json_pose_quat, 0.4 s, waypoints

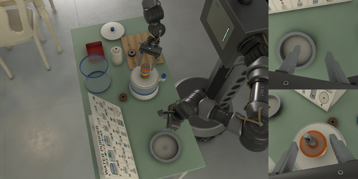R 497 6 944, 39 51 -77, 79 -61 0, 64. L 497 348 941, 32 -13 -94, -38 -92 0, 50. Camera 750 748 2077, -12 -47 -87, -97 25 0
{"right": {"position": [0.497, 0.006, 0.944], "rotation": [0.150, -0.844, -0.416, -0.305], "gripper": 0.064}, "left": {"position": [0.497, 0.348, 0.941], "rotation": [0.034, 0.965, -0.191, 0.174], "gripper": 0.050}}

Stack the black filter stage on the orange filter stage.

{"right": {"position": [0.486, -0.059, 0.937], "rotation": [0.149, -0.844, -0.416, -0.305]}, "left": {"position": [0.497, 0.348, 0.942]}}
